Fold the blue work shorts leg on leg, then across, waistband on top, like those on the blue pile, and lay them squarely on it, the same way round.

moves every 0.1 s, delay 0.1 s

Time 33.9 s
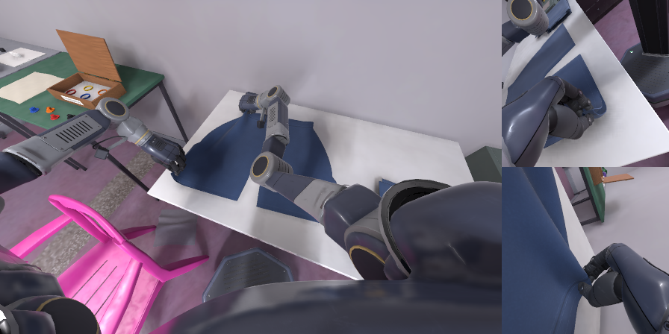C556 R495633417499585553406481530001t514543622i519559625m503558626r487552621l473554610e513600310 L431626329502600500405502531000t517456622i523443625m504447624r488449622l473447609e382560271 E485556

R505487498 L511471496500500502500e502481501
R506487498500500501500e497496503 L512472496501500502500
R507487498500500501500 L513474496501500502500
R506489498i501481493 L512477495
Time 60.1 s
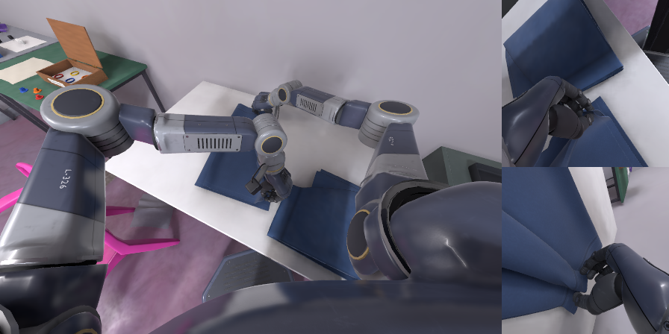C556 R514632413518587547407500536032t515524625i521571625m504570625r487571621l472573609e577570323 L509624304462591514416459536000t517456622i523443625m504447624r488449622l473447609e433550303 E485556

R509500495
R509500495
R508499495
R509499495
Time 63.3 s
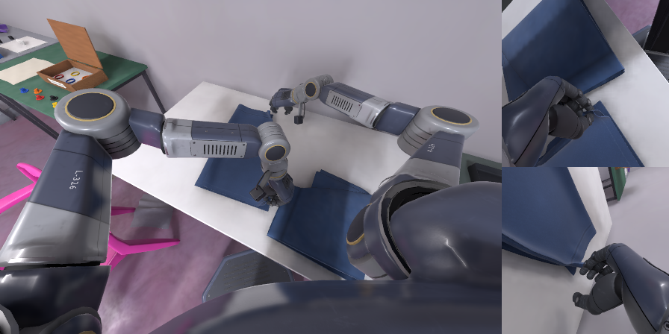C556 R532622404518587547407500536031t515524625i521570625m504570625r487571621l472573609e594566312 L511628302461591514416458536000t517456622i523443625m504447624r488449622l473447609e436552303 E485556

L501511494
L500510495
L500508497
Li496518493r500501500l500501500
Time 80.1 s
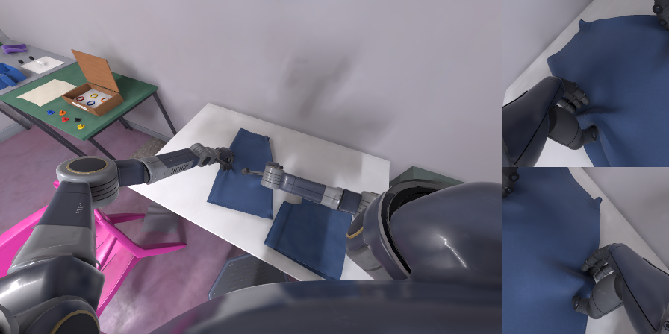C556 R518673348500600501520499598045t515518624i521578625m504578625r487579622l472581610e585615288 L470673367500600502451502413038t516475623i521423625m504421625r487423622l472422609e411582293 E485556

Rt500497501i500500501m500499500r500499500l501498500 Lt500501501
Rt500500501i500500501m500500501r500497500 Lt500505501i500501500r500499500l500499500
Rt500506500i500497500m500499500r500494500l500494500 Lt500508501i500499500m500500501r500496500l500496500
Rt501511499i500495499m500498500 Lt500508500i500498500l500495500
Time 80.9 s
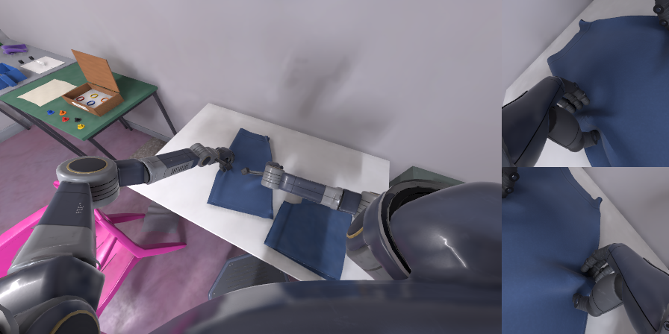C556 R518673348500600501520499598039t515522624i521576625m504577625r487572622l472575610e585615288 L470673367500600502451502413047t515484624i521423625m504423625r487423622l472420609e411582293 E485556

Rt500501500i500498500m500498500r500498500l500497500
Rt500499500 Li500499501
hold
L499502497t500503501i500496501m500497501r500497500l500498500
L499502497498500501500i499495500
L498502496t500504500i499492500m500494500r500496500l500496500
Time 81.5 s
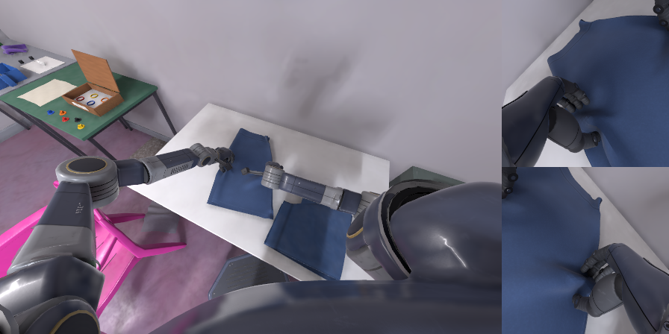C556 R519673348500600501520499598039t515522624i521575625m504576625r487570622l472572610e585615288 L469673366500600502451502413050t515487625i521422626m504422625r487421622l472419610e411582293 E485556

L498502496t500501500i500493500m500494500r500497500
Rt500499500 L498502496t500503500i500491500m500492500r500496500l501496500
L498502496t500502500i500493499r500497500l501497500
L499502496t500504500i500492499m501492500r500495500l501499500
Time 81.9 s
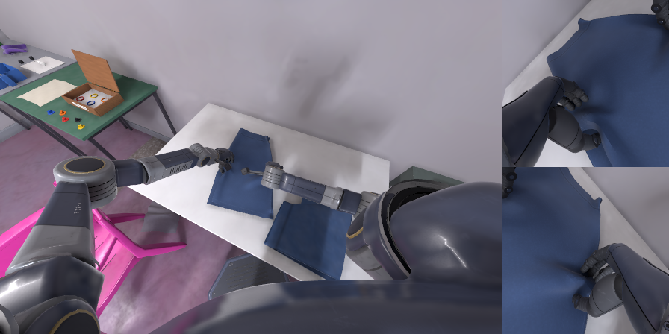C556 R519673348500600501521499598039t515521624i521575625m504576625r487570622l472572610e585615288 L469673365500600501451501413060t515490625i521415626m504415625r487417622l472414610e410582293 E485556

L499502496i500494499l500498500
Ll500497500
Lt500502500
L499502498501499500500t501500500i500500501m500498501r500502500l500502500
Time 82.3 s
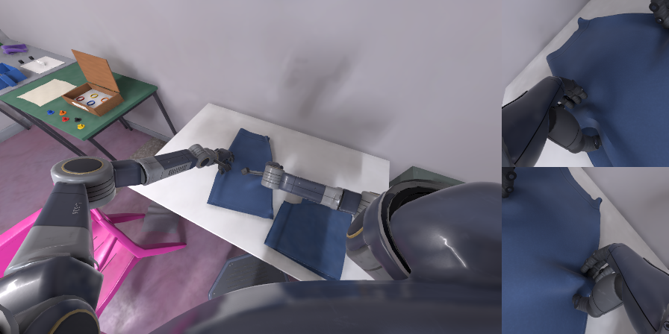C556 R519673348500600501521499598039t515521624i521575625m504576625r487570622l472572610e585615288 L468673365500600501451501413068t515492625i521409625m505410625r487413622l472411609e410582292 E485556

L499502498503499499500t501495500i500505501m499501501r500504500l500503500
L500502498504500499500t501490499i500508500m499503500l500502499e497502497
L500503498t501485499i500510500m499505500
Lt501480498i500511500m500507500r500502500l499500499
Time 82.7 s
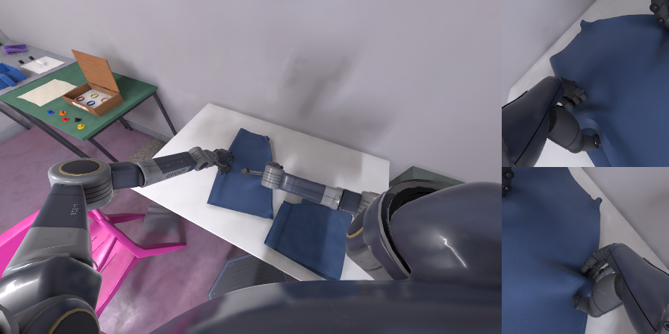C556 R519673348500600501521499598039t515521624i521575625m504576625r487570622l472572610e585615288 L468673365501600505452505413061t515489624i521414625m504412625r487416622l473416610e408582292 E485556

Lt501486499m500507500r500504500l499503499
L501503500t501493499l500503500
Ri500499500 Lt500504501i500501500m500501500r500501500l500501500
L500502499500500499500t499511501i500498500m500501500l500498500
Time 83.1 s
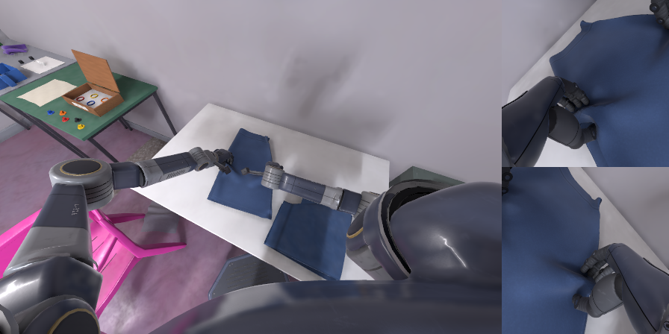C556 R518673348500600501521499598039t515521624i521575625m504576625r487570622l472572610e585615288 L469673365501600506452505413040t516475623i521422626m504418625r487420622l473419609e409582292 E485556

L500502499t499512501i500497500r500498500l500498500
L500502499500500500500i500498500m500502500r500501500l500501500
L500503499t500509501m500502500r500501500l500501500
L500503499t501500501i500501500m500501500r500506500l500506500
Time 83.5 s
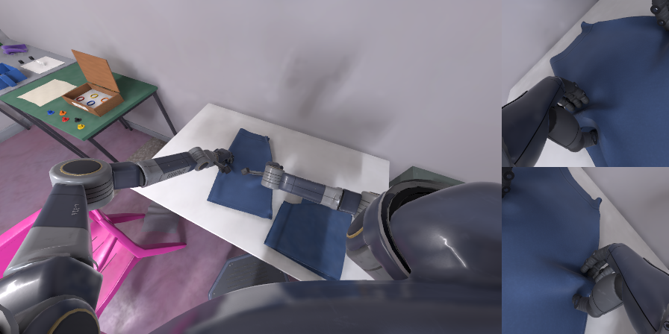C556 R519673348500600501521499598039t515521624i521575625m504576625r487570622l472572610e585615288 L469673365502600506451506413049t514483624i521420626m504419625r487419622l472417609e409582292 E485556

L500503499t501494500i500503500
L500503499501500500500t501487498i500507499m500502499
L501503500t502479496i500510498m500504499
Lt502475494i500513498m500507499r500502500l500502500
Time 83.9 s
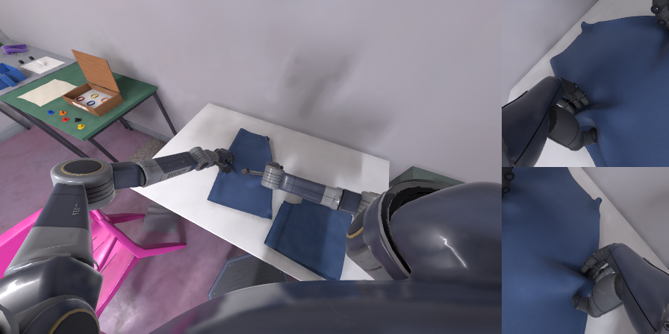C556 R519673348500600501521499598039t515521624i521575625m504576625r487570622l472572610e585615288 L469673366502600506451506413040t515478623i521424625m504421625r487424622l472423609e409582292 E485556

L501502500t502483496m500507500r500504500l500503500
Lt500494499m500506500r500506500l500505500
Lt499503502i500503500r500506500l500506500
Lt499507503i500501501r500505500l500506500
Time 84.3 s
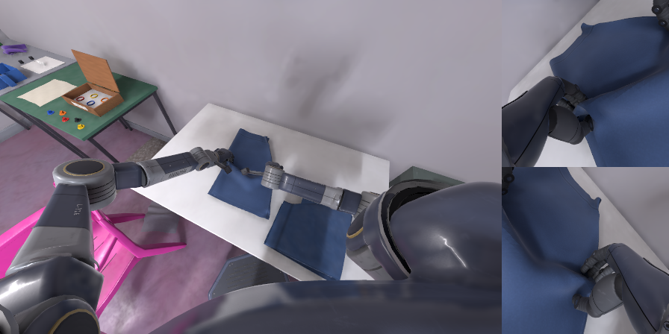C556 R518673348500600501521499598039t515521624i521575625m504576625r487570622l472572610e585615288 L470673366502600507451507413015t517460620i521433624m504428624r487429622l472427609e409583292 E485556

Lt499507503i500500501r500504500
Lt499506502m500502501r500503500l500503500
hold
Lt500503501r500502500l500502500
L499502498t500503501
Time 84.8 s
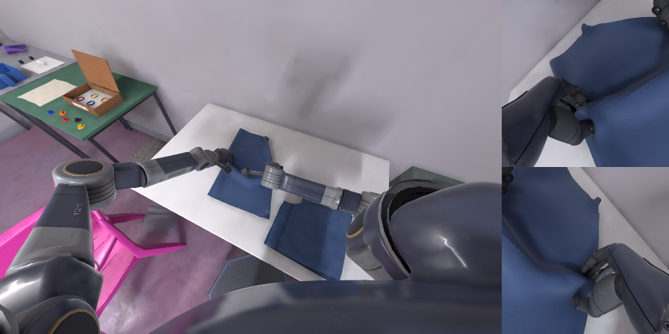C556 R519673348500600501521499598039t515521624i521575625m504576625r487570622l472572610e585615288 L470673366502600507451507413022t515468623i521433625m504429625r487435622l472433609e409583292 E485556

Lt500504501i500499501
Rt500499501r500502500l500503500 Lt500506501i500497501m500500499r500497500l500497500
Rt500498501i499500500r500505500l500505500 Lt500509501i500495501m500499500r500494500l500493500
Ri499500500r500505500l501505500 Lt500509501i500495500r500493499l500492500
Rt500497500i501500500 Lt500509501i500495500
Rt500496500i501500500 Lt500509501i500496500m500499500
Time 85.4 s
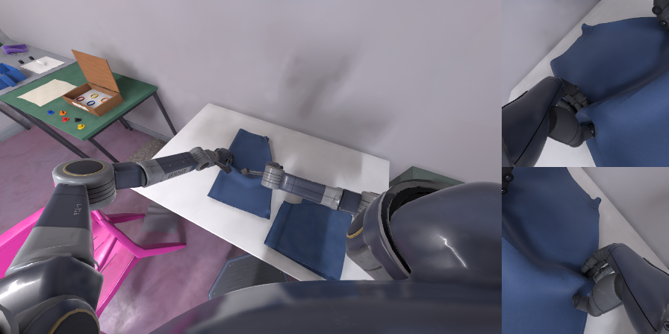C556 R518673348500600501521499598039t515521624i521575625m504576625r487574622l472576610e585615288 L470673366502600507451507413029t515473624i521430626m504428625r487430622l472427609e409583292 E485556

Rm500499500 Lt500508501i500496500r500499500
Rt499496500 Lt500508500
Rt500501500i500499500r500495500l500495500 L499503498t500498500i500501500m500501500r500506500l501506500
Rt500508499i500496499m500498499 Lt501492499i500505500m500503500
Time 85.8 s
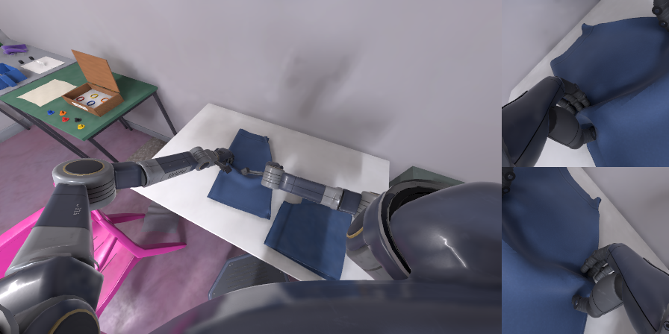C556 R519673348500600501521499598041t515520624i521575625m504576625r487575622l473577610e585615288 L469673366502600507451507413036t515478624i521427625m504427625r487427621l472425609e409583292 E485556

Rt501515498i499492499m500496499 Lt501485498i500508499m500504499
Rt501518497i499491499m500495499 Lt502482496i500510498m500505499
Rt502523494i499487498m500493499r500498500l500499500 Lt502484496i500509498m500505499r500501500l500502500
Rt501516495i500489498m500494499r500497500l500497500 Lt501491498r500502500l500503500
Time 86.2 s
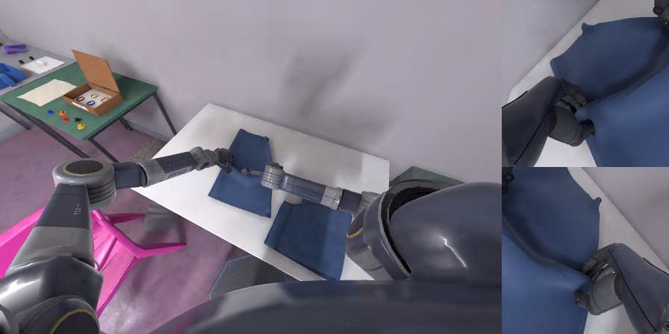C556 R518673348500600501521499598026t516531623i521570625m504572624r487570622l473572610e585615288 L469673366502600507451507413019t516466622i521433625m504430625r487433621l473431609e410583292 E485556

Rt500506499i500493499m500496500r500495500l500495500 Lt499500500i500503500m500503500r500503500l500503500
Rt499497502i500496500r500495500l500494500 Lt499504501i500501500r500503500l500503500
Rt499495502i500498500r500496500 Lt499504501r500503500
Rt499494502i500499500r500499500l500499500 Lt499505502i500500501r500501500
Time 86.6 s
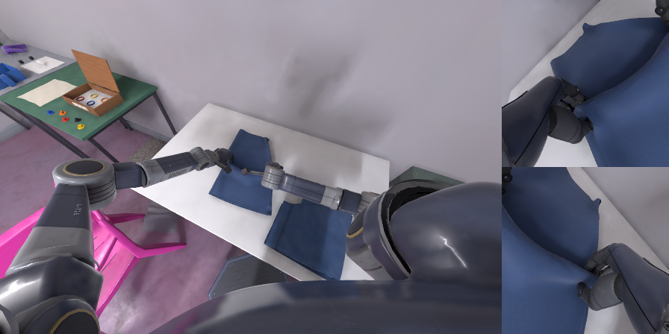C556 R519673348500600501521499598011t516540621i521565624m504568624r487566622l473567610e585615288 L470673366502600507451507413012t516462621i521436624m504433625r487436621l473434609e409583292 E485556

Rt499489503i500501501m500499501r500502500l500502499 Lt499508502m500503500r500499500l500498500
Rt499489503m500498501 Lt500502501i500499500m500501500r500501500l500501500
Rt499489502i500502501m500498501 Lt501494499i500502500m500502500r500502500
Rt499491502l500501500 Lt501490498i500503499m500503499
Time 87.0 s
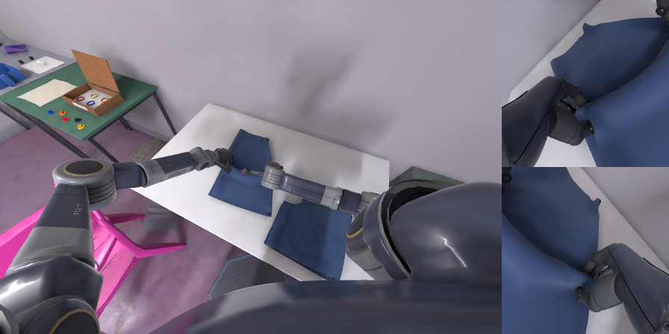C556 R519673348500600501521499598019t515532623i521565625m504567625r487566622l473567609e585615288 L470673366502600507451507413018t515468623i521437625m504434625r487436621l473434609e409583292 E485556

Rt500497501i500499500m500497500r500498500l500498500 Lt501489497i500505499l500501500
Rt501505499m500498499r500494500l500495500 Lt501487496i500507498m500505499r500502500l500502500
Rt501512497i500495499m500497499 Lt500490496
Rt502516495i500493498m500496498 Lt500493498i500505499
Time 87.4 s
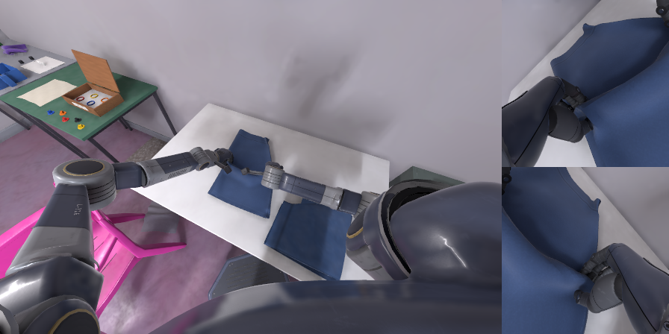C556 R518673348500600501521499598021t515529624i521565625m504565625r487564622l472566609e585615288 L470673366502600507451507413008t517460622i521438624m504435625r487438621l473437609e409583292 E485556

Rt502516496i500492498 Lt500493497i499506498m500505498r500501500l500501500
Rt502519493i500489497m500495498l500499500 Lt500490496i499508497m500505498r500501500
Rt502518492i499488496m500494498r500499500 Lt500487494i499510497m500507498l500501500
Rt502520491i499486495m500493498r500498500l500498500 Lt501482492i500512496m501508498r500501500
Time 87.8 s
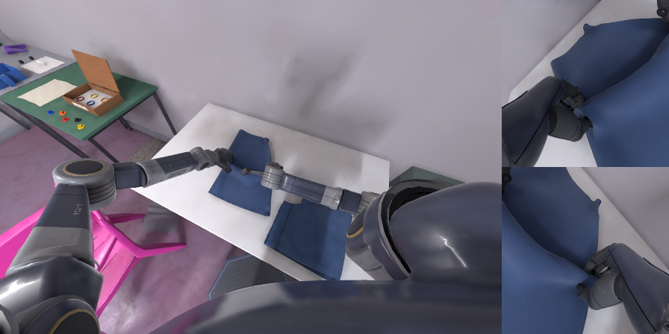C556 R518673348500600501520499598007t516540622i521562624m504563624r487560622l473563609e585615288 L470673366502600507451507413005t517457621i521439624m504436625r487440621l472438609e409583292 E485556

Rm500493498
Rt502520491l500498500 Lt502481491i500513495r500501500l500501500
Ri500485495m501493498r500499500 Lm500508497r500502500
Rr500499500l500499500 Li499514496l500501500
Rt502521490m500492498r500498500l500499500 Lt501481491l500501500
Li499515495m500508497
Ri498484495m500492497l500499500 Lt501480490m500509497r500502500l500501500
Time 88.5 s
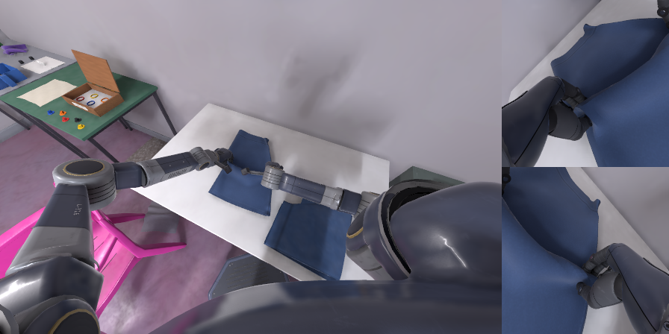C556 R518673348500600501520498598005t517542622i522561625m504561625r487557622l472560609e585615288 L470673366502600507451507413002t518456621i521439625m504438625r487442622l472440609e409583292 E485556

Rr500499500l500499500 Ll500501500
Rt502522490 Li499515494
Rm500492497r500499500l500499500 Ll500501500
Rt502523489i500483494r500499500
Rl500499500
Rm501492497r500499500
hold
Rm501492497l500499500
Rr500499500
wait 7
R500500498 L498499498
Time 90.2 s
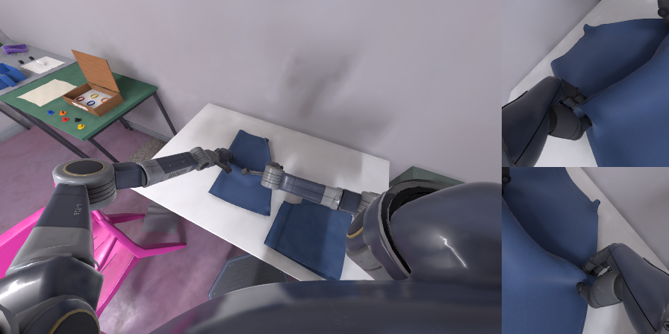C556 R518673348500600502521498598004t517541622i522560625m505560625r487555622l472557609e585615288 L470673366502600507451507413002t517456621i521439625m503438625r487443622l472442609e409583292 E485556

R500496498 L498495498
R501493499m500492497 L498493499499500501500i499516495m501508497
R501490499t501524489 L499490499
R500488498m500492497 L500487498499500500500t501479490i499516494r500501500
